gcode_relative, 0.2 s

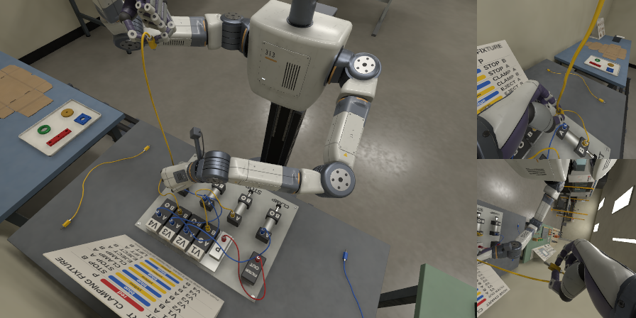R 488 -166 615, 63 53 -57, -64 77 0, 3, tips 18 34 106, 19 58 108, 6 45 63, -11 44 55, -23 42 51. L 540 -159 216, -39 -49 -78, -81 59 3, 2, tips 15 -32 124, 16 -55 125, 7 -44 72, -10 -41 64, -21 -39 58. Base. Camera 814 210 897, -51 -26 -82, -50 87 3

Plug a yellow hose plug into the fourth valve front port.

T1 G91 G1 X0.5 Y-4.8 Z-8.1 A0.0 B0.4 C-1.0 S0.0
T2 G91 G1 X1.0 Y-0.6 Z-1.6 A0.5 B-0.5 C-0.7 S0.0
T2 M100 (thumb) 1.1 -8.6 -5.1
T2 M100 (index) 1.6 5.6 -3.6
T2 M100 (middle) 0.0 -0.1 -1.5
T2 M100 (ring) 0.0 0.0 -1.4
T2 M100 (little) 0.9 0.0 -1.5
